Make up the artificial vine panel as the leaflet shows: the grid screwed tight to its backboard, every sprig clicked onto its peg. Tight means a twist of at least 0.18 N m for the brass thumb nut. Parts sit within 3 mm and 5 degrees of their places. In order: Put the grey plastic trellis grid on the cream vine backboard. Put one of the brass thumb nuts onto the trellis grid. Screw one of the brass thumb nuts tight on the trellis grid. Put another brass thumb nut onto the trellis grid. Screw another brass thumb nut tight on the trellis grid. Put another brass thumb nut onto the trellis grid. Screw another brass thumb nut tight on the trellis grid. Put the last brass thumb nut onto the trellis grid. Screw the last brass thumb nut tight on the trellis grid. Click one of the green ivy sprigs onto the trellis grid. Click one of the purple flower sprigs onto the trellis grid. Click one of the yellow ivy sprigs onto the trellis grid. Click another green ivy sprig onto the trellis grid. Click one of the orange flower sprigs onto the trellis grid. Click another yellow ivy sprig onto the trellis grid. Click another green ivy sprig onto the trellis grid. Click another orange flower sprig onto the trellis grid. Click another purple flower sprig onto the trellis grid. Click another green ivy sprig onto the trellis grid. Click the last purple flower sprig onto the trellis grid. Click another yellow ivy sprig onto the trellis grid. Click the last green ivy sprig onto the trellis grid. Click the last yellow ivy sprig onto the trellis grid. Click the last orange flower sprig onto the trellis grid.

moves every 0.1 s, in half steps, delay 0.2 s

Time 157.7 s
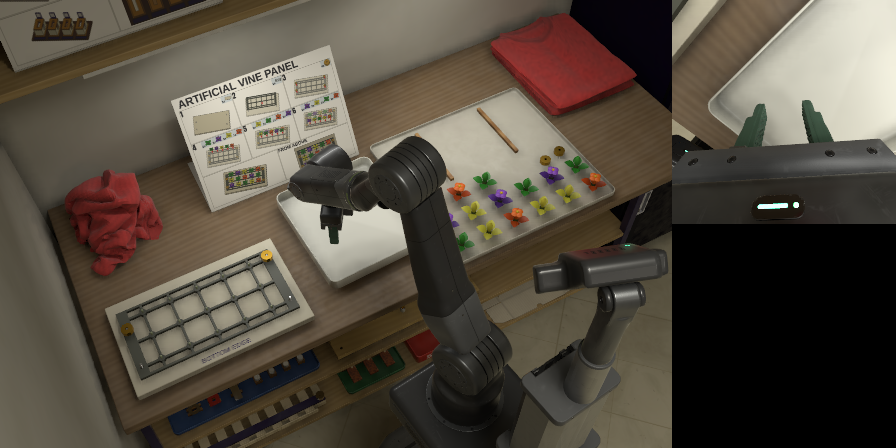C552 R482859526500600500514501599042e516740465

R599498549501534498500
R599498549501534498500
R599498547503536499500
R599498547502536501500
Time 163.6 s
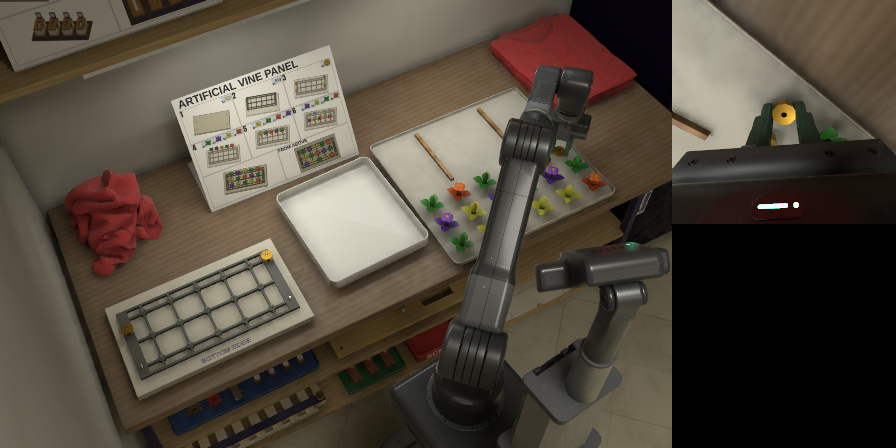C552 R624874597500600500594500466025e580786521

R485434489500494500500
R471428478500486500500
R444442464500472500500
R417464449500460500500
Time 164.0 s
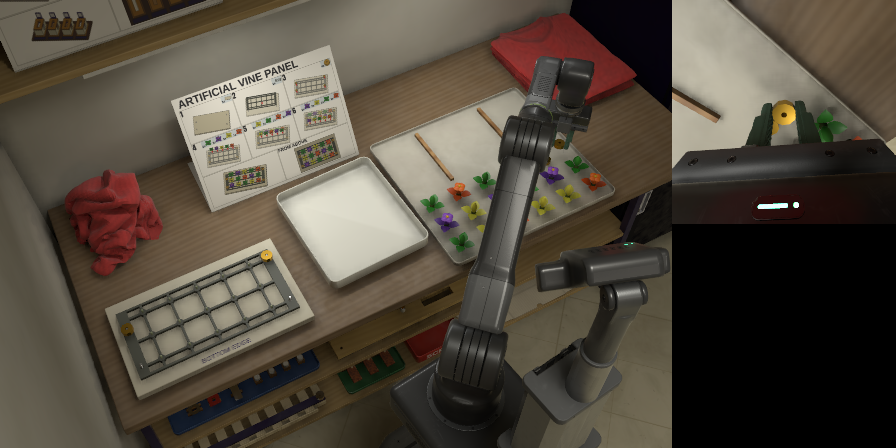C552 R622864596500600500595500469025e579782519

R406484442500454500500
R403492438500452500500
R403498438500452500500
R403496438500452500500
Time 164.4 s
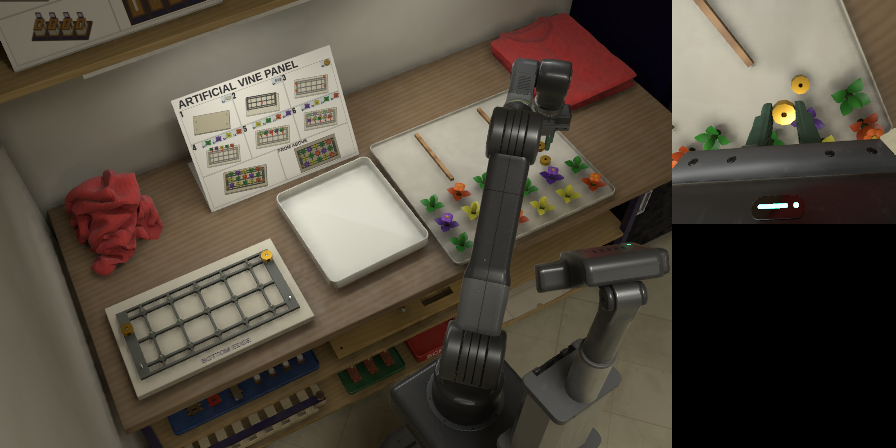C552 R605858586500600500600500498025e569766509

R403496438500454500500
R403496438499454502500
R403498438497452501500
R403498438498452499500
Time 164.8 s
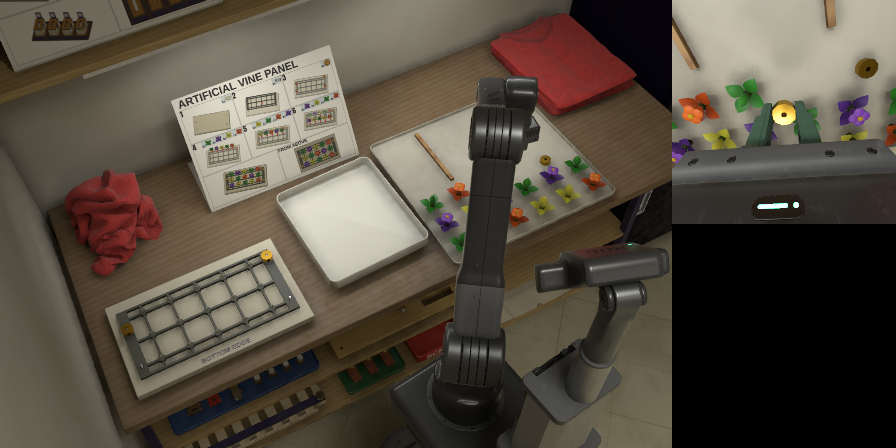C552 R584858573500600501594499533025e558753499

R403496438500452500500
R403496438500452500500
R403498438499452502500
R402498440499454502500
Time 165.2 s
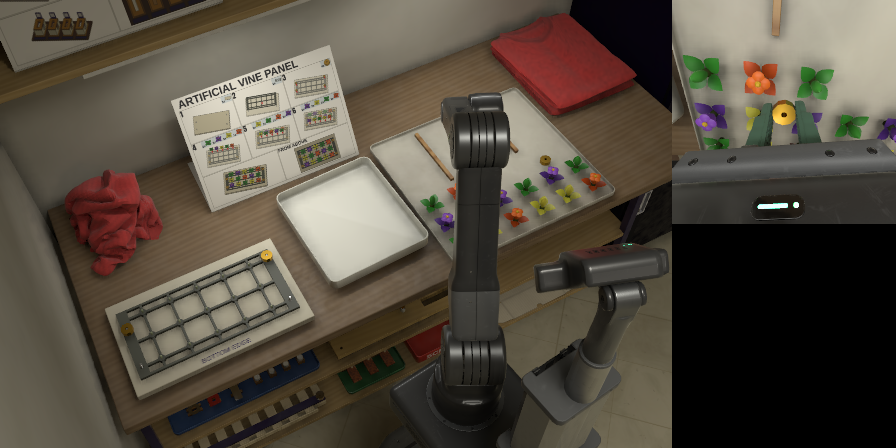C552 R563858560501600500577499564025e548745488

R405496439500454500500
R403496438500452500500
R403498438499452502500
R402498440499452502500
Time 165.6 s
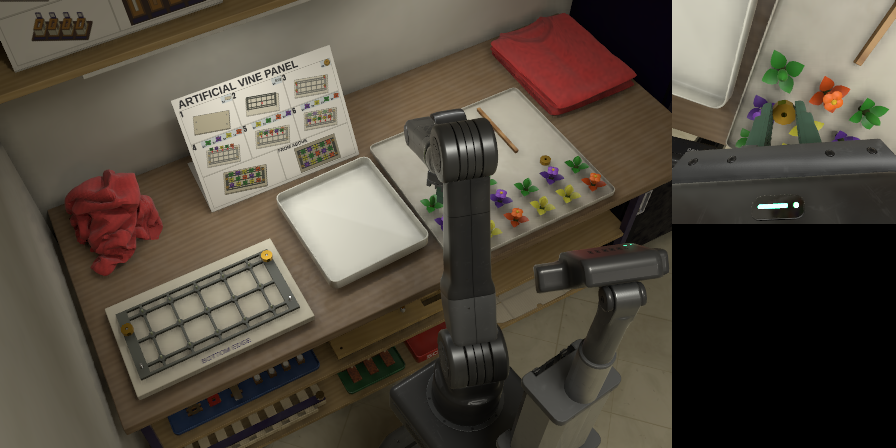C552 R542857548501600501550499587025e540740478

R404498441500452500500
R405498439500454500500
R402498440499454502500
R402496440499452502500
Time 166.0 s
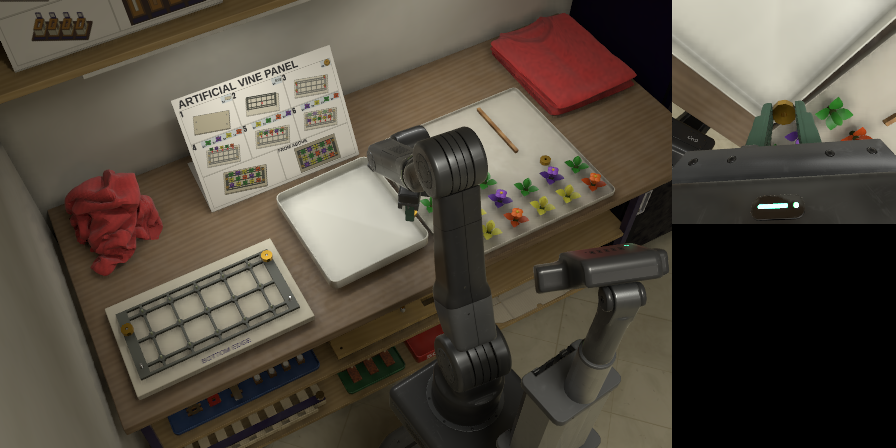C552 R522857535501600501516499599025e533737468

R402498440499452502500
R404498441499452502500
R404498441499452502500
R402498440499452502500
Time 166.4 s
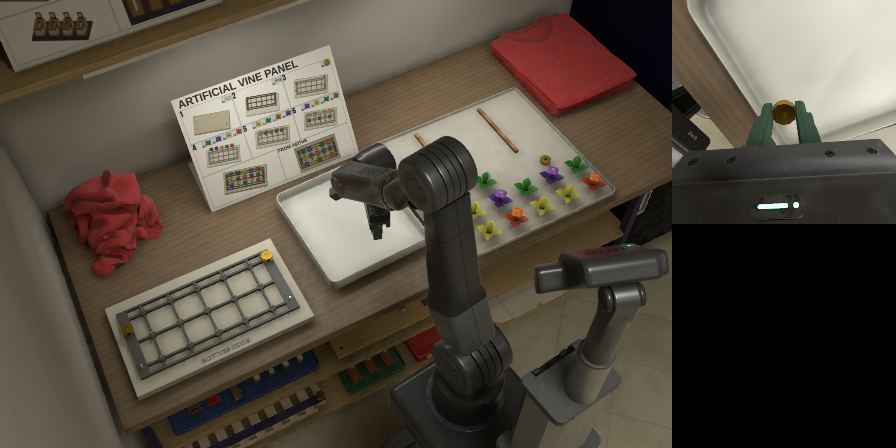C552 R501857522500600501480499598025e528736460

R402498440500454500500
R404498441500454500500
R403498443499452502500
R401498442497452501500
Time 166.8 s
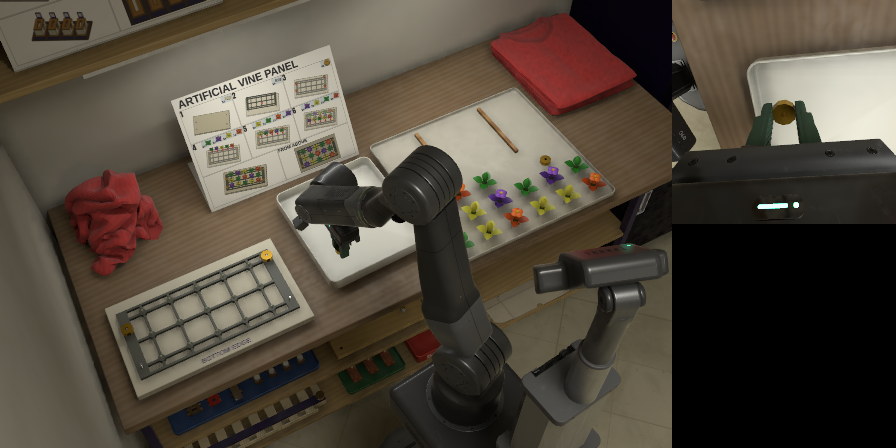C552 R480857510501600501448500585025e521736455

R401498442497452501500
R404498441499452502500
R404498441499454502500
R401498442499454502500
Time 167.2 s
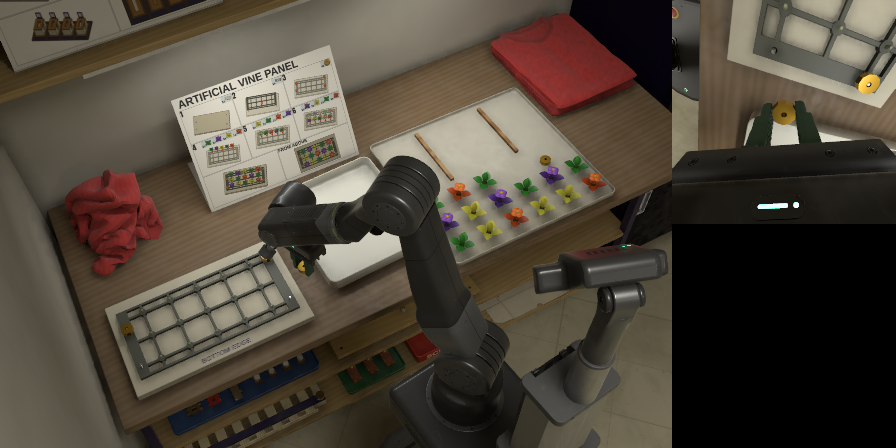C552 R459857497501600500421500561025e513737451

R401498442500452500500
R404498441500452500500
R404498441499452502500
R403498443499452502500
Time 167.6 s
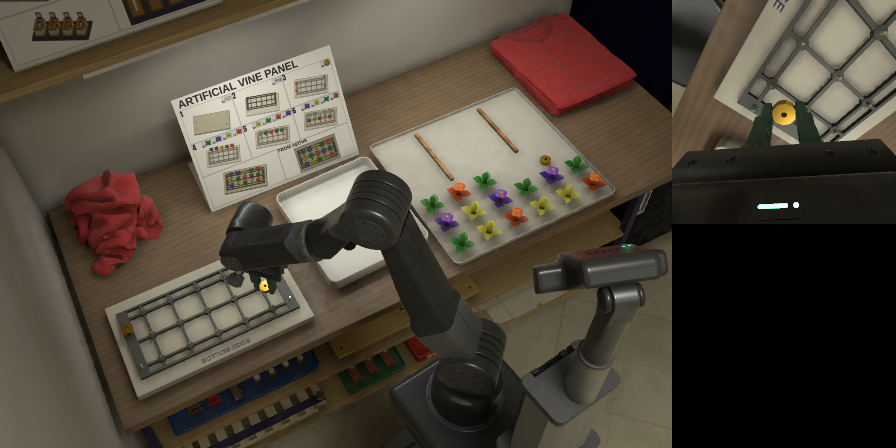C552 R438857484501600501405501530025e502741447

R406498442499454502500
R406498442499454502500
R406498442499452502500
R406498442500452500500
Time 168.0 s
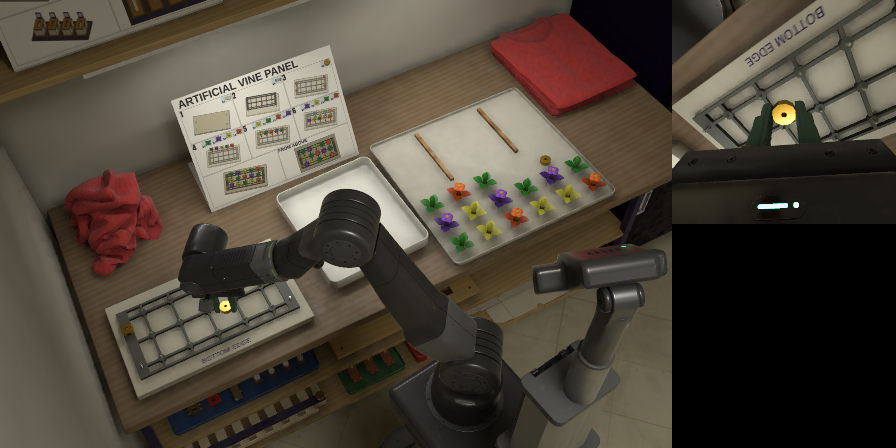C552 R417857472500600501400500495025e490747443

R406498442500452500500
R406498440499452502500
R406496440499452502500
R407498443499454502500
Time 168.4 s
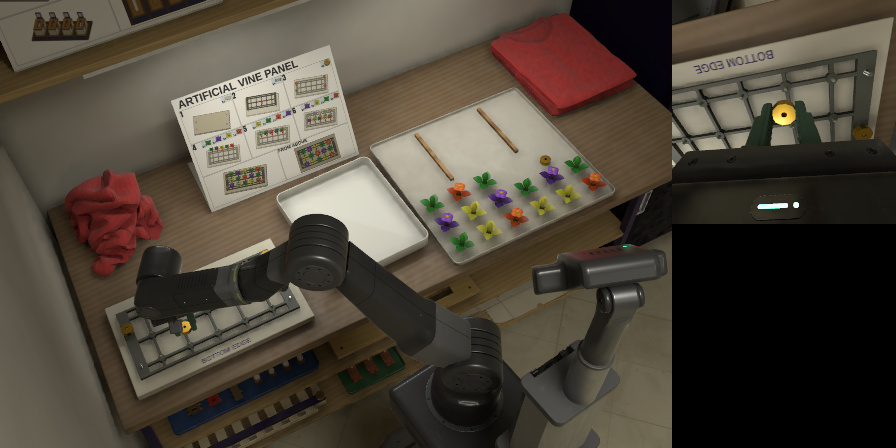C552 R396857459501600501409501460025e478756438

R416506449499460502500
R433514459499466502500
R461522476500480500500
R485524489500492500500
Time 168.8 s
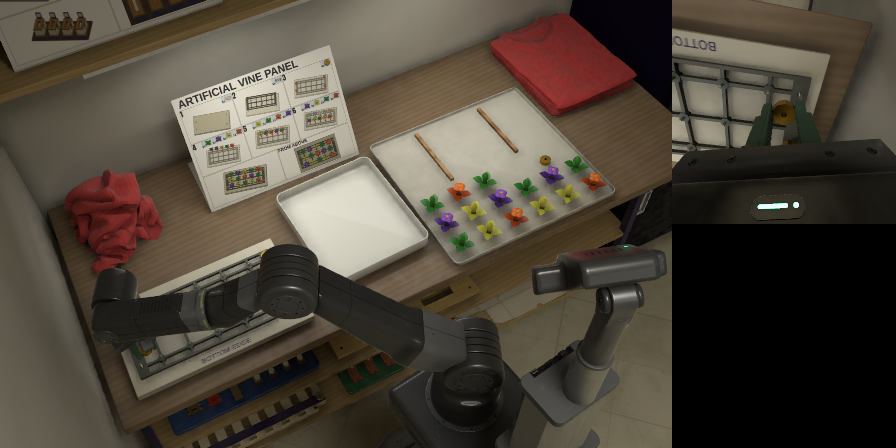C552 R377858448500600501426501433025e465769432

R499516497
hold
hold
hold
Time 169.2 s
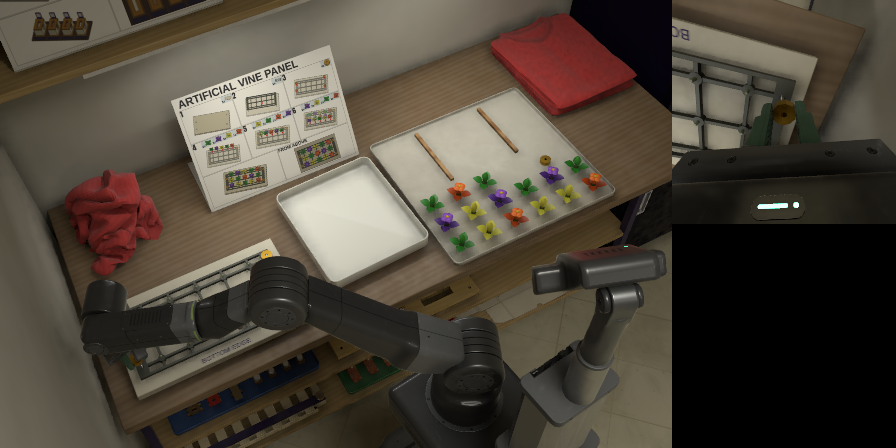C552 R373862445501600501431501428025e460775430

hold
hold
R506496501
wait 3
R505508498
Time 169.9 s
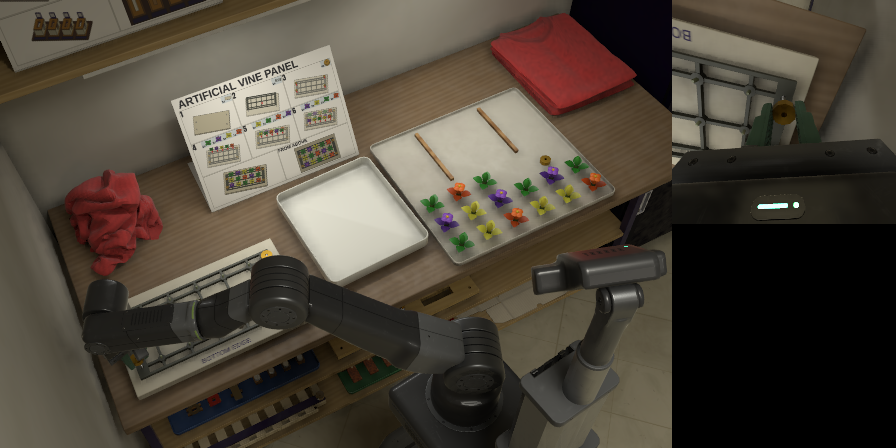C552 R373862446500600501431501428025e460774430

R508514497
R507516499
R503512499
R503506499
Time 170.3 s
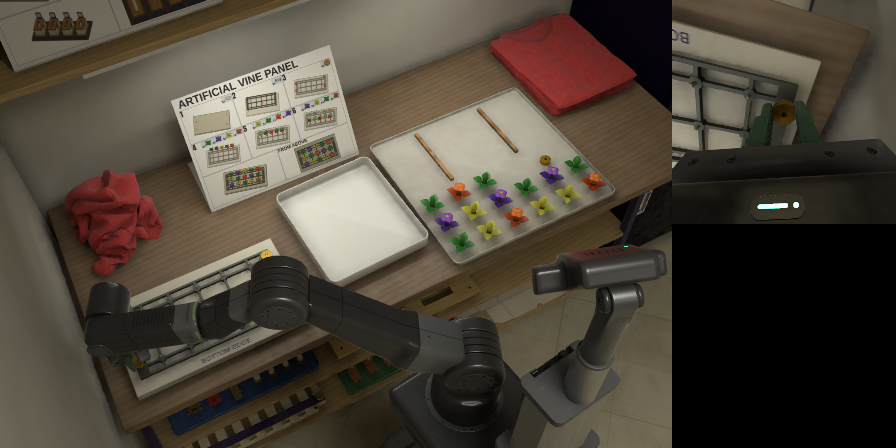C552 R374864445500600501431501428025e460774430

R503500499
hold
hold
R502506501500516500500
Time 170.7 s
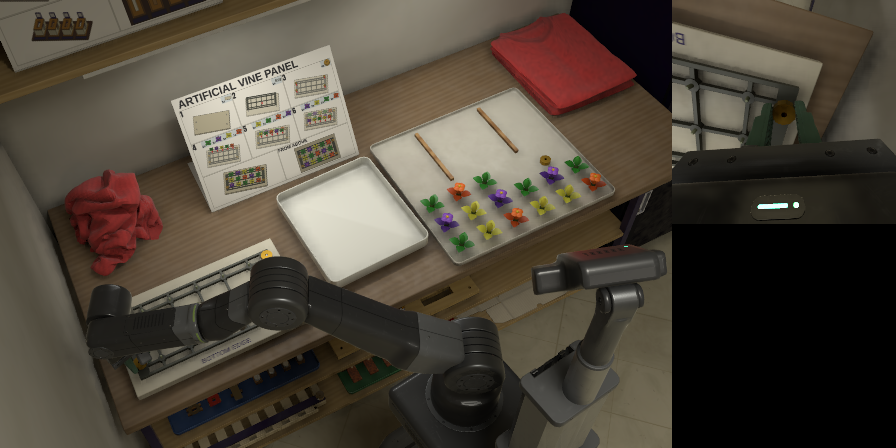C552 R374866445500600501431501428025e460775430

R501512503500536500500
R503508503499568502500
R503502503499596502500
R503502503500610500500
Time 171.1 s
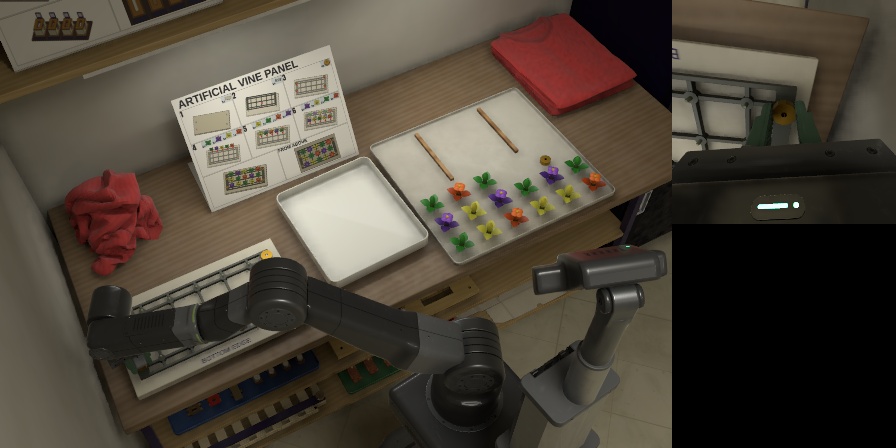C552 R374867445500600500419500442025e460776430

R503502503500614500500
R503502503500614500500
R503502503501614498500
R504502502501614498500
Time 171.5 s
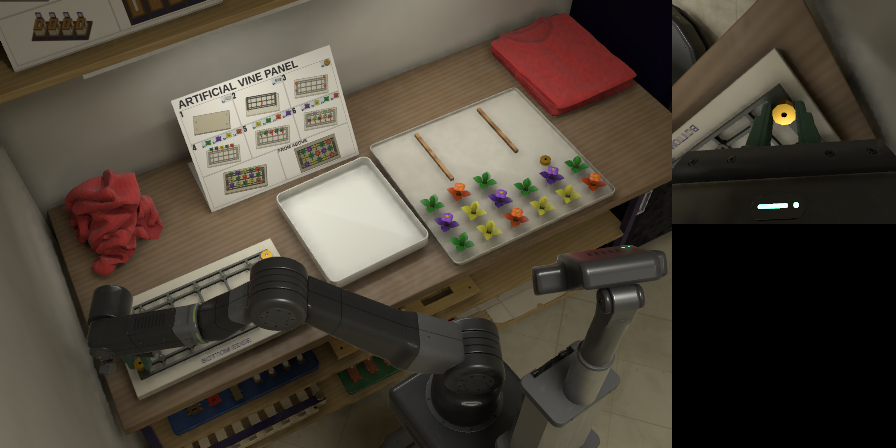C552 R374867445500600500402500518025e460775431

R505502502500614500500
R505502502500614500500
R505502502501614498500
R505502502501614498500
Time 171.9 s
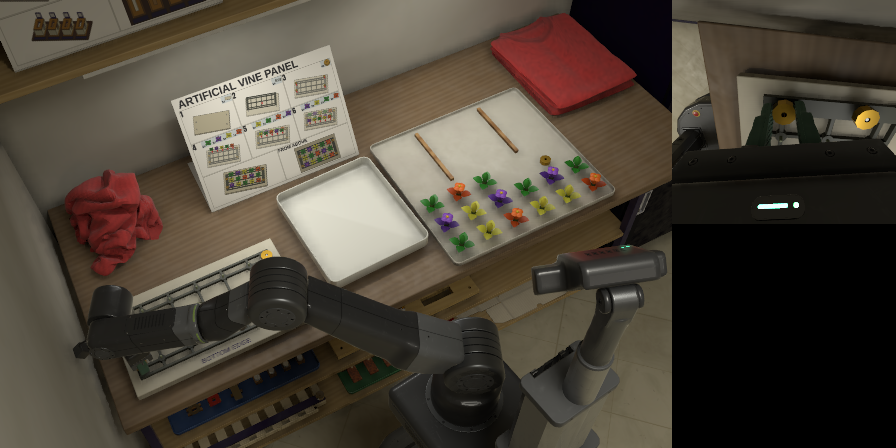C552 R374867445499600500448500585025e460775431

R505502502500614500500
R505502502500614500500
R505502502500614500500
R505502502500614500500
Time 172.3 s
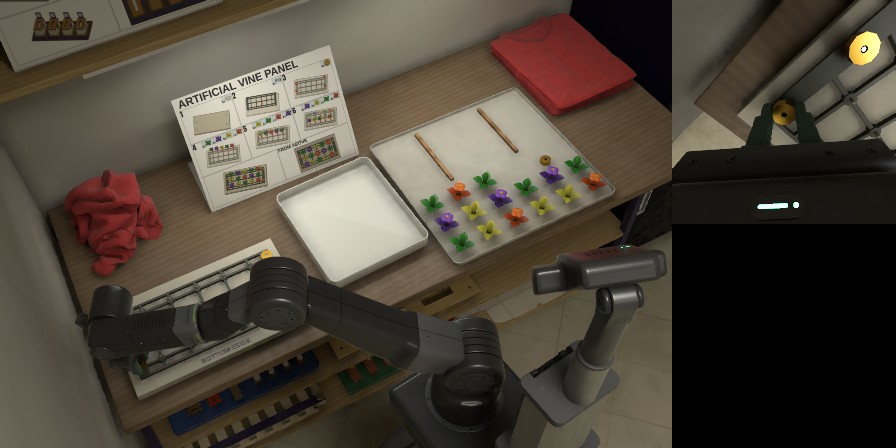C552 R374867445499600500528500596025e460775431

R504502502500614500500
R504502502500614500500
R504502500500608500515
R504502500500568500510
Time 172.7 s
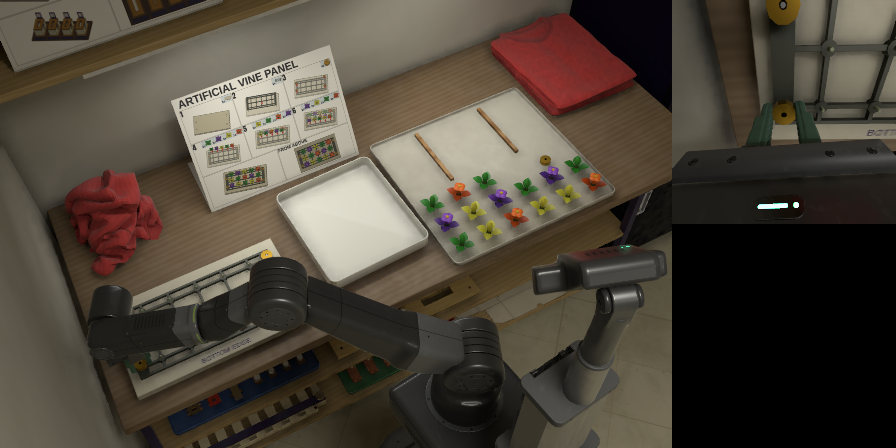C552 R374867446500600500590500543025e460775431

R504502502500526500500
hold
R503498499500492500500
R503496499500456500500
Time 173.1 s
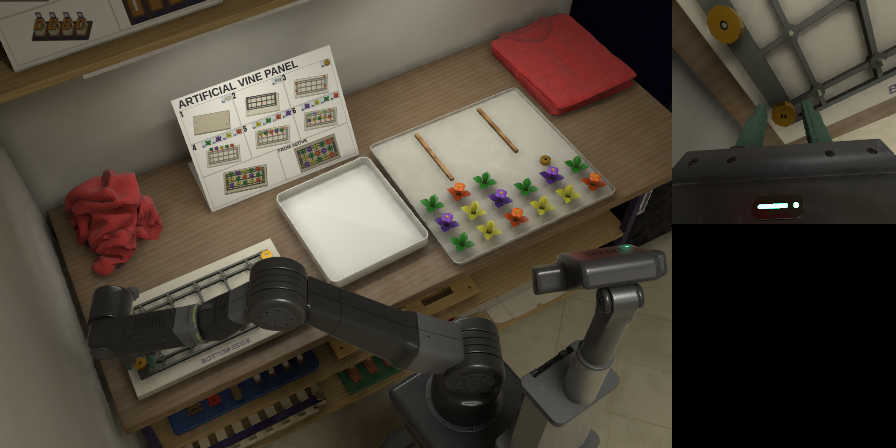C552 R374868446500600500600500503040e460776431

R503498499500418500500
R503498499500398500500
R503498499500394500500
R503498499500394500500
